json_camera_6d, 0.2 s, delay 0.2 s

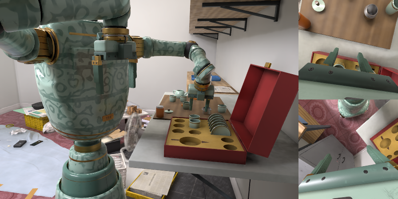R -89 -37 599, -1 97 23, 63 -17 76, 110. L 234 41 1031, 3 80 60, 98 8 -15, 60. Base. Camera 362, 1 -97 -23
{"right": {"position": [-0.089, -0.037, 0.599], "rotation": [-0.780, -0.147, 0.608, 0.626, -0.173, 0.760], "gripper": 0.110}, "left": {"position": [0.234, 0.041, 1.031], "rotation": [0.173, -0.594, 0.786, 0.985, 0.082, -0.155], "gripper": 0.060}, "base": [0.000, 0.000, 0.000]}

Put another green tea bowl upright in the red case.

{"right": {"position": [-0.089, -0.036, 0.599], "rotation": [-0.780, -0.147, 0.608, 0.626, -0.172, 0.761], "gripper": 0.110}, "left": {"position": [0.313, 0.026, 1.112], "rotation": [0.168, -0.593, 0.788, 0.985, 0.069, -0.158], "gripper": 0.064}, "base": [0.000, 0.000, 0.000]}
